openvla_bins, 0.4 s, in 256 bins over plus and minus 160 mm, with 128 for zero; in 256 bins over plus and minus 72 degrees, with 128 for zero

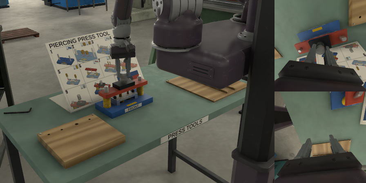R 178 -96 1316, 1 91 41, -65 -31 70, 60. L -57 -74 1299, 2 91 42, -98 10 -19, 29. Base. Camera 594, -2 -91 -42

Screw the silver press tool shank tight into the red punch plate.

128 128 128 128 128 128 163 128 128 128 129 199 161 0 128 128 128
